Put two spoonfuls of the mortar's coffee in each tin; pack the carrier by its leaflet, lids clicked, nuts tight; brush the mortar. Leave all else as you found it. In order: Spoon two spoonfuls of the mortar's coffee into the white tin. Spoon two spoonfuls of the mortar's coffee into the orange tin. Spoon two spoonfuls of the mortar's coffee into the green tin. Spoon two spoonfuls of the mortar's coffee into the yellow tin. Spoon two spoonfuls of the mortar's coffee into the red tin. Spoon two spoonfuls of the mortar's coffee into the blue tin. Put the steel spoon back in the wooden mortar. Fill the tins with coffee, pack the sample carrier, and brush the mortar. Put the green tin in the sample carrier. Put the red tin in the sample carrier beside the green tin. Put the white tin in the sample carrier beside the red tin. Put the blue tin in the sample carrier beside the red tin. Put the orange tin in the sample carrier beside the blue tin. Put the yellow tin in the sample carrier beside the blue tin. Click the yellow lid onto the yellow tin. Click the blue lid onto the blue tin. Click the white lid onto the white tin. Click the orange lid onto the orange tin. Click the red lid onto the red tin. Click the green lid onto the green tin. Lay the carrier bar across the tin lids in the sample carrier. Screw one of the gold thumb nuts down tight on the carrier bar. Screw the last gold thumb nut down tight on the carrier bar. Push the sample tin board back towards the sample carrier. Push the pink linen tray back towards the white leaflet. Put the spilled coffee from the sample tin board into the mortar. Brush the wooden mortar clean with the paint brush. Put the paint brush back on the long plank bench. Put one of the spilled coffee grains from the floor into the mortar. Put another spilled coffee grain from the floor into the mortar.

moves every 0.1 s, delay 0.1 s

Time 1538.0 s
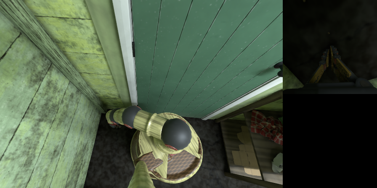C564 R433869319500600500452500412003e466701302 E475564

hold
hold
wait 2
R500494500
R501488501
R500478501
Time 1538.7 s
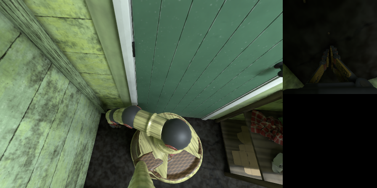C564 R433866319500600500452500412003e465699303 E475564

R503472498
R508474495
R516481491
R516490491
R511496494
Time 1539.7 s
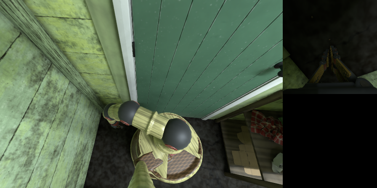C564 R440856316500600500452500412003e461685304 E475564

R502503497
R505509494
R508516491
R508520490
R506518493
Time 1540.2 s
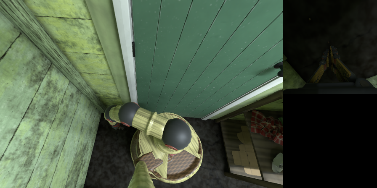C564 R442863312501600500452500412003e463692302 E475564

R502513498
R500508501
R500505501
R500501500
hold
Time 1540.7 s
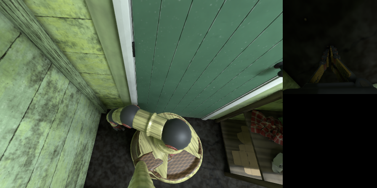C564 R443868312500600500452500412003e465697301 E475564

hold
hold
R500499500500500500525
hold
hold
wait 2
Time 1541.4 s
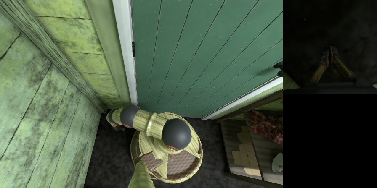C564 R443868312500600500452500412009e465697301 E475564

hold
hold
hold
R500498500
R500496500
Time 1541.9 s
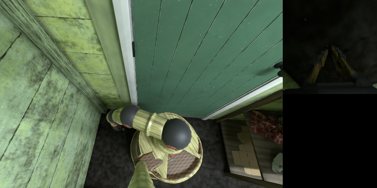C564 R442868312500600500452500412026e465697301 E475564

R504495499
R511496497
R512499497
R507503499
R502503500
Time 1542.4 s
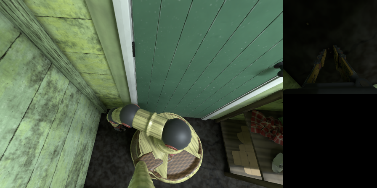C564 R446867311500600500452500412028e465696301 E475564

R500502500
hold
hold
R500502500500500500490
R500502500500500500490
R500502500500500501490
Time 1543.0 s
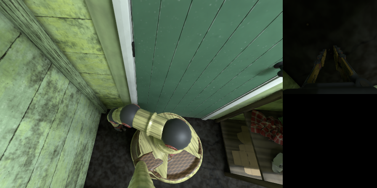C564 R446868311500600500452500412028e465696301 E475564

hold
hold
R500502499500500500490
R500501498500499500490
R500501499500499500491
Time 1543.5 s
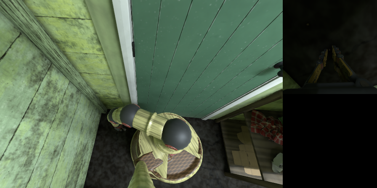C564 R446868311500600500452500412018e465696301 E475564

R500501499500500501491
R500501499500500501492
R500500500500500500494
R500500500
hold
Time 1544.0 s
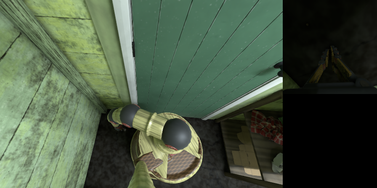C564 R446868311500600500452500412008e465697301 E475564

hold
hold
hold
R500496500
R500490500
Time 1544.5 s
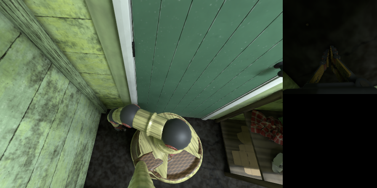C564 R446868311500600500452500412003e465696301 E475564

R499483500
R500476500
R500475500
R500478500
R501485500
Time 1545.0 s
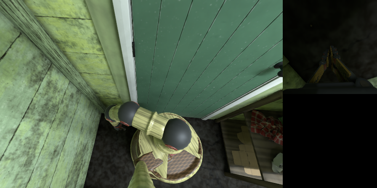C564 R446859311500600500452500412003e462687303 E475564

hold
hold
hold
hold
B499499500
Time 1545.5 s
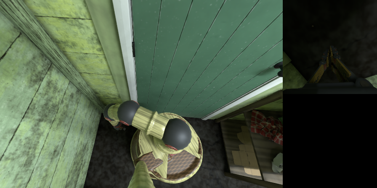C564 R446856311500600500452500412003e461683303 E475564

B492496500
B482491501
B473486501
B464482501
B456478501
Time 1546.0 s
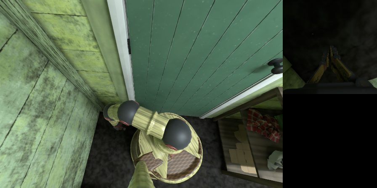C564 R447856311500600500452500412003e460683304 E475564

B449474502
B444472502
B442471502
B441470502
B442470502
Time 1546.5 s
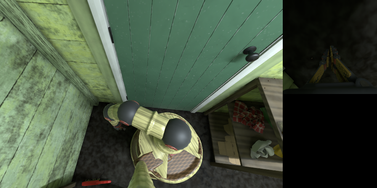C564 R447856311500600500452500412003e461683303 E475564

R500498500 B446472502
B451475501
B457479501
B465483501
B475487501
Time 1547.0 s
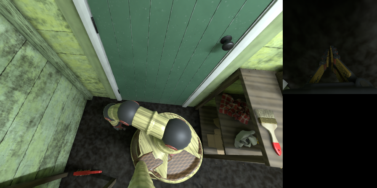C564 R446856311500600500452500412003e458684305 E475564

B485492501
hold
hold
hold
hold
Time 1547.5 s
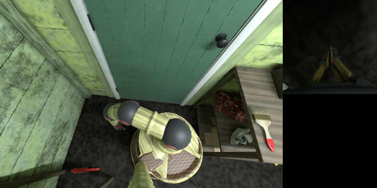C564 R446856311500600500452500412003e461684303 E475564

R502490499
R506482497
R515471492
R526461486
R533454482
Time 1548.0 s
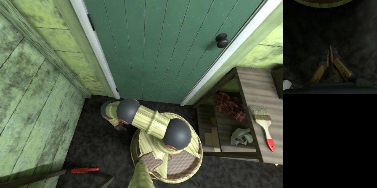C564 R453845308500600500452500412003e459671304 E475564

R537451481
R538448484500501499500
R536445490500503499500
R531444504500506500500
R527444517499509500500
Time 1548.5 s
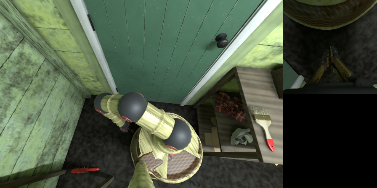C564 R471816302499600501448500415003e460643307 E475564

R526445527499512499500
R527447532500514499500
R530450534500515499500
R533453534500516498500
R536454534500517498500
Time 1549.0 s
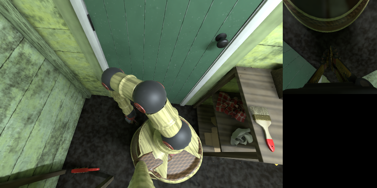C564 R484791316499600500430499429003e473620323 E475564

R539455533500517499500
R543456530500518499500
R545458528501518499500
R547458526501518499500
R549458523500518499500
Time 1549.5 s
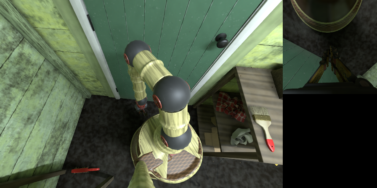C564 R509765333498600500409498458003e508591338 E475564

R551459519500518498500
R552460516500519498500
R553460512500519499500
R554460509500519499500
R555461505500519499500
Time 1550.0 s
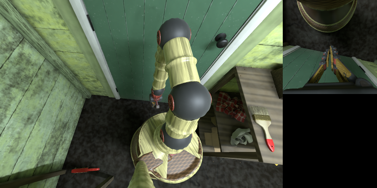C564 R537743341499600501400499491003e537570335 E475564

R554461503499518499500
R547465500499516500500
R538470498500513500500
R534474497500511500500
R528480496500509500500
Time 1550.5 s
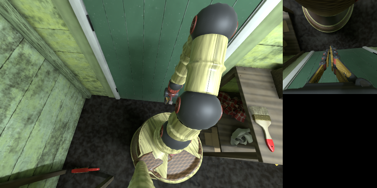C564 R560727340499600500402499519003e555555321 E475564

R520486497500507499500
R514490495499505499500
R513490496499504499500
R513490496500504499500
R512490495500505500500
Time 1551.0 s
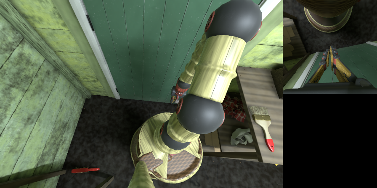C564 R568721338500600500404500528003e559551316 E475564

R512489496500505500500
R512489496500504500500
R517486493500506500500
R531475487500511499500
R544464479500516499500
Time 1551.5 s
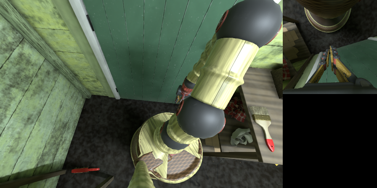C564 R579713334499600500409499541003e563544305 E475564

R547459473500518500500
R546459471499519500500
R544459470498518499500
R543459469498518499500
R545459472499517499500
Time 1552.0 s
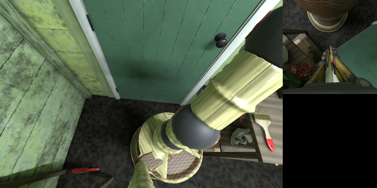C564 R603691319499600501428498569003e561534282 E475564

R549460476499516499500
R552461481498515499500
R553462484498513499500
R553461487498511499500
R554461490499510500500
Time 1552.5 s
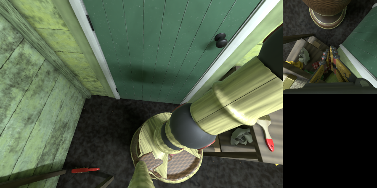C564 R631670309499600501448499586003e561531275 E475564

R555461492499509500500
R556463494499508499500
R556464496499507499500
R557466498499506499500
R558467501499505499500
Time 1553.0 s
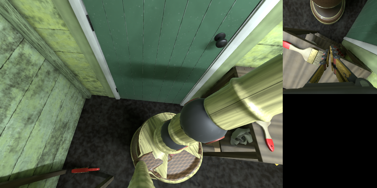C564 R661651306499600500462499592003e574533276 E475564

R558468505500504499500
R558469509500503499500
R558471513
R558473518501500497500
R557475521502500494500
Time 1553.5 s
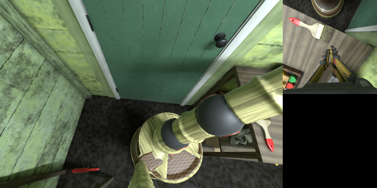C564 R692635311500600501466499594003e594541282 E475564

R556476522503500490500
R556478523504500487500
R557481523505500486500
R558486523506500486500
R560491523506499486500
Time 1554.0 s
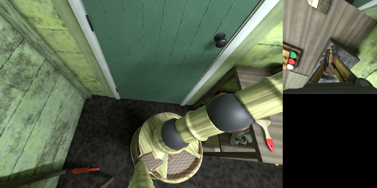C564 R724625322520598507466500594003e609552287 E475564

R558496523505499486500
R554501522505500486500
R545504519505500488500
R530506514503500491500
R516506508502500494500
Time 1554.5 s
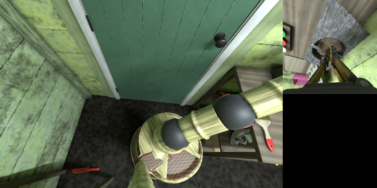C564 R749627331538591514466500594003e622566291 E475564

R505502505
R500500502
hold
hold
hold
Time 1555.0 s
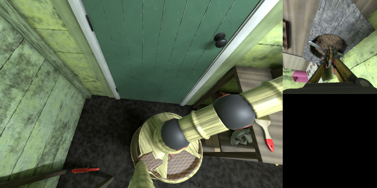C564 R751628332541590515466500594003e622567291 E475564

hold
R498498500
hold
R498498500
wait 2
R499498500500500500521
hold
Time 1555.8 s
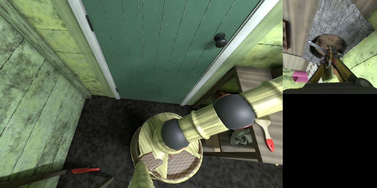C564 R751628332541590515466500594003e622567291 E475564

hold
hold
hold
hold
hold
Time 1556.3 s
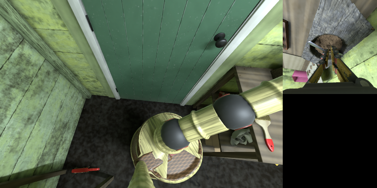C564 R751627332541590515466500594016e622567291 E475564

hold
hold
hold
R494493498
R486489495499500502500
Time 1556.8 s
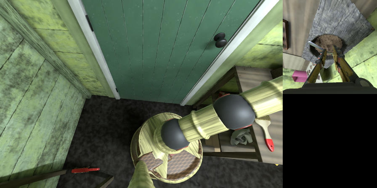C564 R751627332541590515466500594024e622567291 E475564

R471488490498500505500
R458493485497500509500
R448495481496500511500
R442498478495500513500
R440500478495500514500
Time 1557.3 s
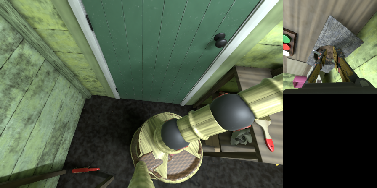C564 R731624325528595511466500594024e609553287 E475564

R440499478495500514500
R440499478495500514500
R440499478495500513500
R440500478495500511500
R439503477496500509500
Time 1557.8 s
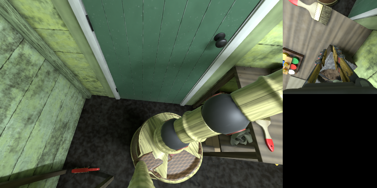C564 R702624315508600503466500594024e596543283 E475564

R441512478
R443523481
R446532490500498502500
R450538500500496501500
R453541509499494501500
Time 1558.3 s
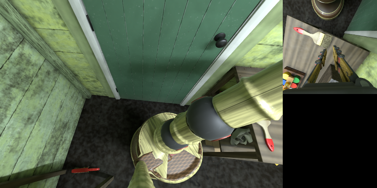C564 R669636306501600501464500593024e573532276 E475564

R455542515499493501500
R457542520500492501500
R458542523500491501500
R459542525501490500500
R460543526501489500500
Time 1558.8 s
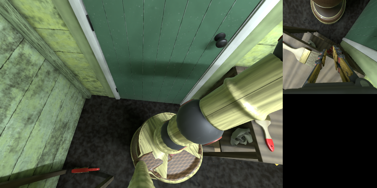C564 R646660316500600499451501587024e567533279 E475564

R460541527501488501500
R459539529501488501500
R457537530501487500500
R456535531501487500500
R456534531501486500500
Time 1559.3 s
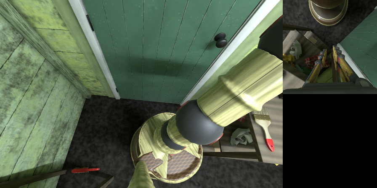C564 R623683332501600499432501573024e568537289 E475564

R456534531501486501500
R456534530502486501500
R455534529502485501500
R453534527501485501500
R452534526501486501500
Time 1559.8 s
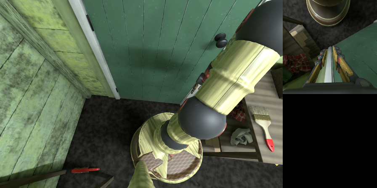C564 R599703349501600499415501552024e567546307 E475564

R451534524502486501500e490520538
R450533522502485501500e487521538
R448533519502485501500e482523537
R447534515501485501500e478524536
R446533512501485501500
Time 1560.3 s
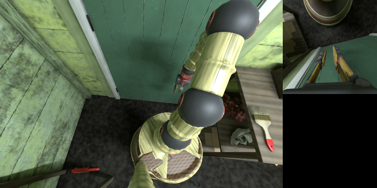C564 R572723361501600499404501527024e558557327 E475564

R446533510501486501500
R445533507501486501500
R445534503501485501500
R445534501501485502500
R445535498501485502500
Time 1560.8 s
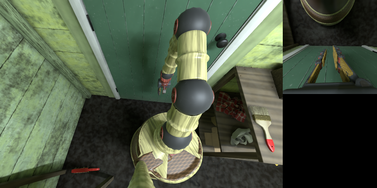C564 R543742364501600499400501500024e539572342 E475564

R445535495501485501500
R446535492501486501500
R447535489501486501500
R448535487501486501500
R449536484501486501500
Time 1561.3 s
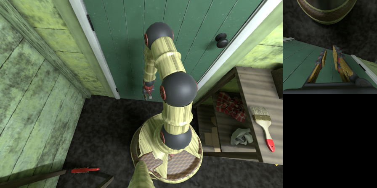C564 R517760361501600499403500475024e519587348 E475564

R450537481501486500500
R452538479501486500500
R453538478501486501500
R455539476501486501500
R457540476500487501500
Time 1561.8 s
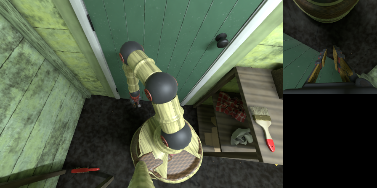C564 R490781350501600500413501451024e492607345 E475564

R458542476500487501500
R458544479501488502500
R458545483501489502500
R458546488500490501500
R458547495500491501500
